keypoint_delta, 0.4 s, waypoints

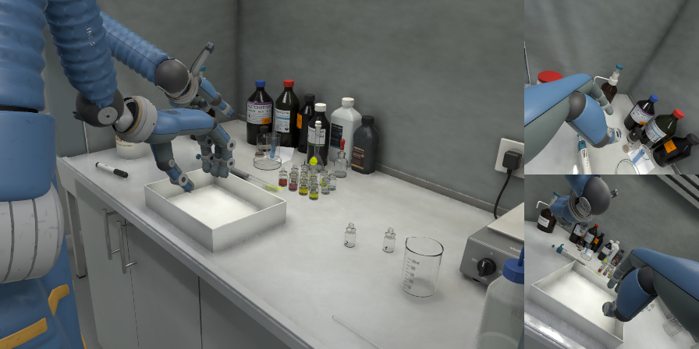R -140 448 1046, 25 94 25, 65 -35 67, 43, tips 26 40 198, 37 109 200, 7 109 199, -22 110 194. L -123 418 1482, 62 61 49, 62 -1 -78, 25, tips 27 -39 198, 28 -111 200, 11 -70 120, -18 -65 106. Camera 595, 0 39 92, 100 -1 0

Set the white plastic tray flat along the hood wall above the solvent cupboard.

R442534511494502497499500504t500500500i500500500m500500500r500500500 L569536551505487516492493516t500500500i500500500m500500500r500500499
